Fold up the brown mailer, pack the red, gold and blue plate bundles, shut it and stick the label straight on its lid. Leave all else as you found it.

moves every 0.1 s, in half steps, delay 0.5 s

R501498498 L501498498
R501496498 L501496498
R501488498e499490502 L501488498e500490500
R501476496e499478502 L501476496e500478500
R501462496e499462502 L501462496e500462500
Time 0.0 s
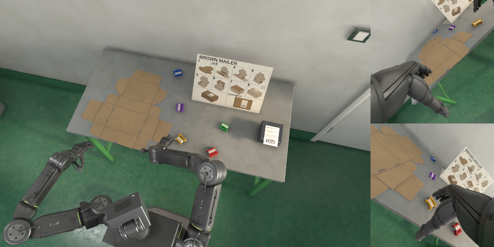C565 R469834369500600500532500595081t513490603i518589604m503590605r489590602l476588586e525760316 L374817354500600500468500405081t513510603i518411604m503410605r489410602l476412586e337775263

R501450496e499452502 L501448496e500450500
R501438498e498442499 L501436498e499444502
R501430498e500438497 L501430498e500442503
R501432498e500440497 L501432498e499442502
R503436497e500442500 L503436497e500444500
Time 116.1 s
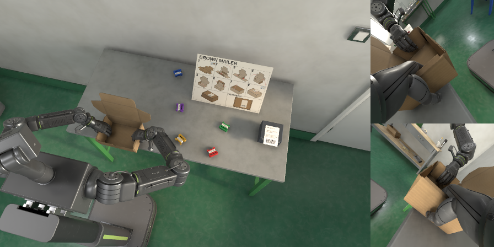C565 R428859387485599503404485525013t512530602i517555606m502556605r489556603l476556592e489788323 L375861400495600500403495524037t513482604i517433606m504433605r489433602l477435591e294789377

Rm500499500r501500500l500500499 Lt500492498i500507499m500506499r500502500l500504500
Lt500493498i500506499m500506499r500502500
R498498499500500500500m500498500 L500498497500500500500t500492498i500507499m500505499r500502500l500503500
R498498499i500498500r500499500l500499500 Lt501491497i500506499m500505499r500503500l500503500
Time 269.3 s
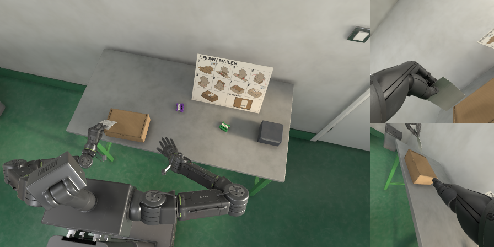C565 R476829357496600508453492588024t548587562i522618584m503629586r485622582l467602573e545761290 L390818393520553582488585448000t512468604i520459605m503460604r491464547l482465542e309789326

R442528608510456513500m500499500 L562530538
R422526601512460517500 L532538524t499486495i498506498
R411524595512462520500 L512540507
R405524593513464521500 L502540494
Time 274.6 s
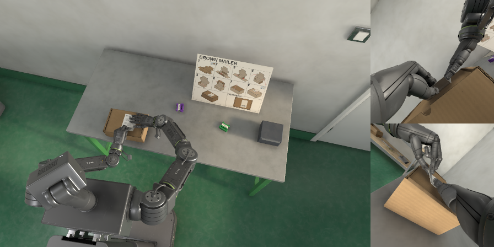C565 R435855408472595510410470532026t546587562i522621581m503630585r485623580l466603572e498790338 L415841399517558579487581443000t511470605i519460605m504459604r491464547l482465542e336807331

Ri500502500m501499502 Li501490500m502494501r500501504l501502504
Ri500498505m500499503r500497503 Lt501506500i501497499l500501505
Lt501506500r500500502
Rm500498503r500496504 Lt502506501r500500502
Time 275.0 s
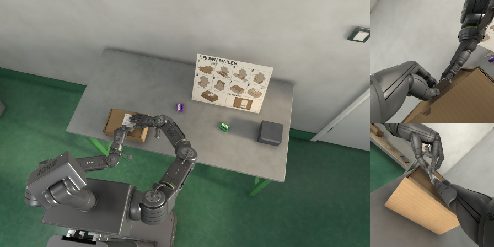C565 R435856408473596510410471532026t546587562i522621578m503630580r485624579l466603572e498790338 L415841399517558579488581443008t511474605i519454607m503453605r492465548l482465543e336807331

Rm500498503
Rm500498504 Lr500500502l500500501
Ri500498502r499496504
Rm499498504 Lt501506502r500500502
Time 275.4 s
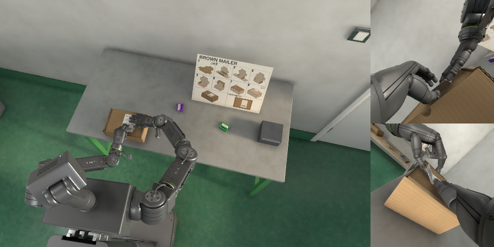C565 R435855408473596510409471531027t546587562i523622579m504631581r486623579l466603572e498790338 L415841400517558579488581443017t512476603i520446606m505447605r492466552l482468548e336807331

Rr499496504
Ri499498502m499497504r499496504
Rm500496505 L500500497
Ri499498502 L497496487e493496502
Ri500498503r500497504 L495488475
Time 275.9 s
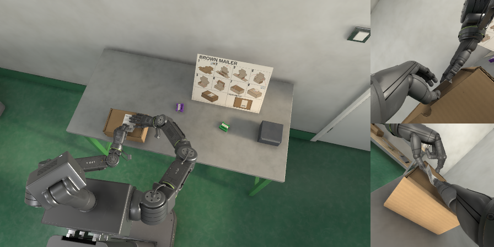C565 R435855408473596510410471531026t546587562i523621580m504630583r485622581l466603572e498790338 L414841399517558579488581443017t513477603i520447606m505447605r492466554l482468550e336807331

Ri500499502 L494482464
Ri500498502m499497504 L493480461e481502479
Ri500498502r500497504 L492480465t499497500e483504473
Ri500499501 L492482472t499493500e483504473
Rm499495505 L486486486497502500500t499493499e478496482
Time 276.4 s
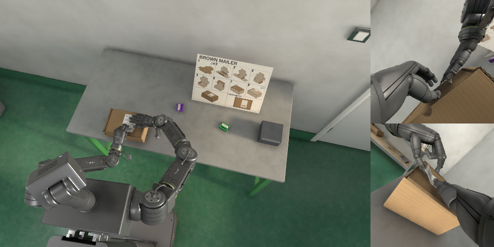C565 R435855408473596510410471531026t546587562i522620581m504630584r485621581l466603572e498790338 L414841399517558579488581443018t513477604i520447606m505447605r492466555l482468550e336807331

L473490501493504502500
Rr500497503 L448492519485508503500
Rm500496504 L422492535478512505500
Rm500495505 L405492546474514507500
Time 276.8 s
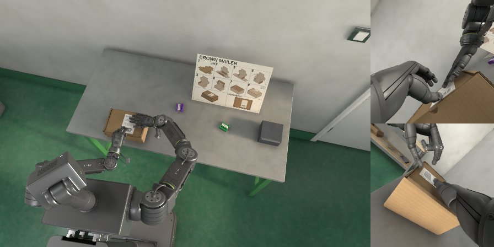C565 R435855408472596510410471531026t546587562i522620582m504630585r485622582l466603572e498790338 L413838393517559579487581443022t513481605i520447606m505447605r492466555l482468550e332807328

L400492550472514508500
L414496554475512508500e435426516
L437504554479510506500e461444519
Rm499494506 L465514546e486472520
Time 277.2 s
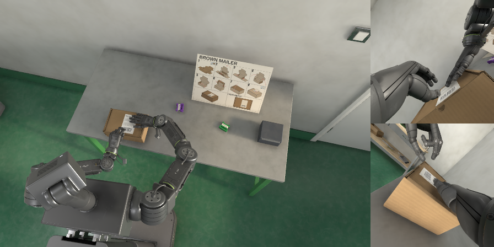C565 R435855408472596510410471531025t546587562i522620582m504630585r485622582l466603572e498790338 L408836393518563576485578439016t513475604i520447606m505447605r492466555l482468550e325803327

L485522537
L496526520
Rm500494507 L501526511
L502520501
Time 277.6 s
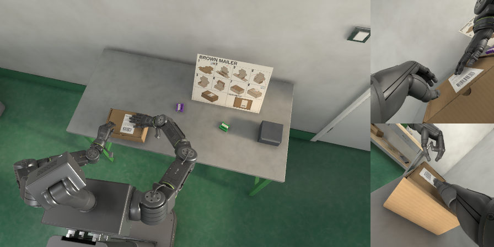C565 R435855408472596510410471531025t546587562i522620582m504629585r485622582l466603572e498790338 L395836400520573566478569431016t513475604i520447606m505447605r492466555l482468550e315794328

hold
hold
hold
Rr500498503
